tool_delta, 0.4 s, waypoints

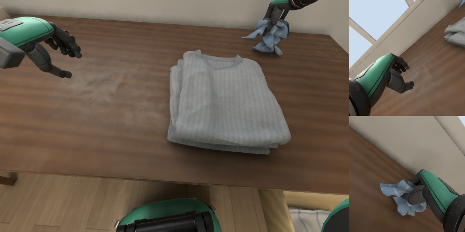R 372 280 602, 0 100 8, 6 -8 99, 1, tips 16 35 124, 21 51 126, 4 50 126, -13 47 122, -27 49 109. L -239 225 291, 5 94 34, -17 34 -92, 39, tips 15 -20 124, 21 -74 125, 4 -74 125, -12 -75 122, -28 -76 109. Base. Head -8 42. Camera 1166, 3 84 54, 100 -4 0

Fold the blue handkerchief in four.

R500500500500500500499t501518494i499488495m500495497r500500500l500501500 L500500500500500500501t500500500i500500500m500500500l500501500 B500500500
